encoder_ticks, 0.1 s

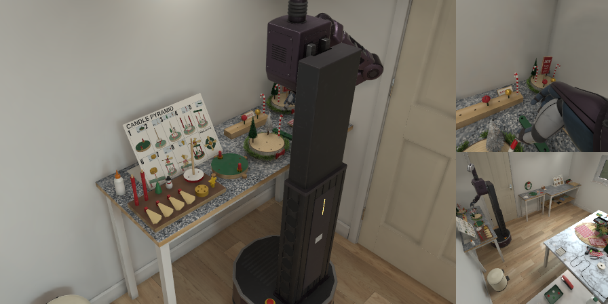R joints -39 49 -24 127 -36 -57 136, 274 -246 984, 46 31 -83, 58 -82 1, 33, tips 13 8 104, 12 71 105, 6 37 62, -8 34 56, -18 33 50. Torso joints 909. Base. Camera -874 1145 1949, 61 -55 -57, -67 -74 -1
1603,2601,1781,3493,1641,1395,3597,33,13,8,104,12,71,105,6,37,62,-8,34,56,-18,33,50,909,0,0,2048

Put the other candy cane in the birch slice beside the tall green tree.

1706,2704,1757,3480,1804,1421,3487,33,13,8,105,12,71,105,6,37,62,-8,34,56,-18,33,50,908,0,0,2048
